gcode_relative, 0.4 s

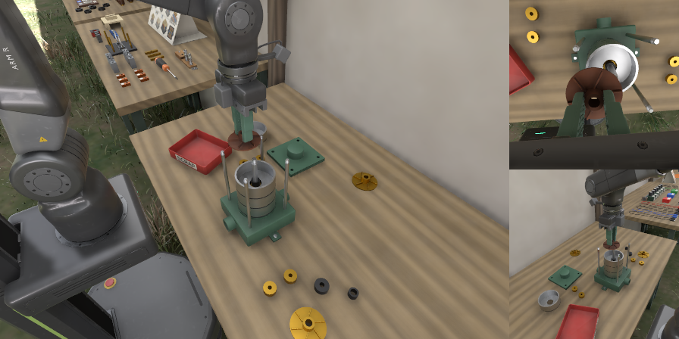R 417 -145 251, 0 0 -100, 1 -100 0, 21. Camera 206 -574 604, 34 63 -70, 86 -51 -4

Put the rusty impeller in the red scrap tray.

G91 G1 X-14.5 Y90.5 Z-1.2 A0.0 B0.0 C0.0 S0.7
